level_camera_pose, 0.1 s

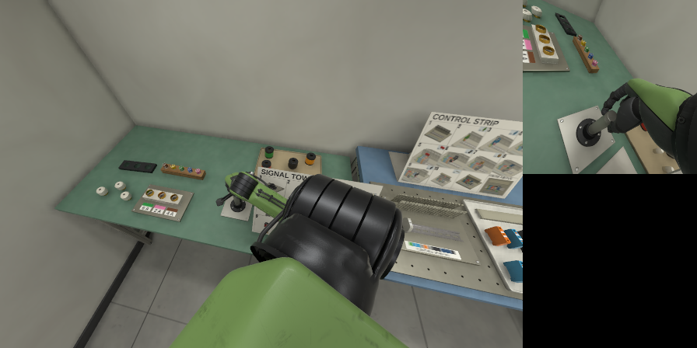R -110 630 359, 0 100 0, -43 0 90, 1, tips 2 35 125, 28 57 124, 7 45 70, -10 42 62. Base. Head -52 54. Camera 753, 0 81 59, 100 0 0
R473657340500600500457500590001t500500500i500500500m500500500r500500500 B500500500 E500500

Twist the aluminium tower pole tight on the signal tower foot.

R472658340500600500457500590000t514512498i495488496m500500499 E501500
